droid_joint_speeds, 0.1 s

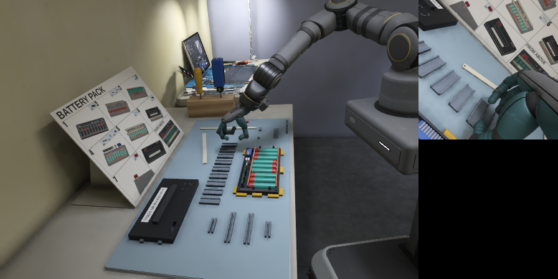R joints 79 73 70 116 61 -40 -109, 507 -112 49, 3 9 -100, 97 -23 1, 18, tips 14 18 91, 14 59 91, 5 37 63. Torso joints 535. Base. Camera 581 723 481, 0 -89 -45, -99 6 -12

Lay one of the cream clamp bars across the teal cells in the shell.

[-0.21, 0.06, -0.10, -0.56, 0.60, 0.37, -0.75, 0.79, 0.000, 0.000, 0.000, 0.000, 0.000, 0.000, 0.000, 0.000, 0.000, 0.000, 0.000, 0.000, 0.00]
